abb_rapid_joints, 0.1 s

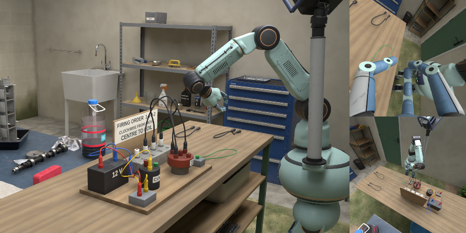R joints -35 29 97 -37 101 -126, 368 87 1132, -21 -83 -51, -98 18 11, 20, tips 0 -34 146, 9 5 147, -9 5 147. Torso joints 311. Base. Camera -282 1692 1491, 48 -85 -24, -87 -50 3
MoveAbsJ [-35.0,28.7,97.0,-36.7,101.0,-126.4], vmax, fine, tool0;
g_MoveTo 20.3;
Set_thumb [0.0,-34.2,146.3];
Set_index [8.9,4.8,146.5];
Set_middle [-8.7,5.1,146.8];
Set_torso [310.7];
Set_base [0.0,0.0,0.0];

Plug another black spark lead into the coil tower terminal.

MoveAbsJ [-27.1,28.5,95.1,-31.8,100.1,-124.8], vmax, fine, tool0;
g_MoveTo 19.6;
Set_thumb [0.0,-34.3,146.3];
Set_index [8.7,4.6,146.4];
Set_middle [-8.5,5.1,146.8];
Set_base [0.0,-0.2,0.0];
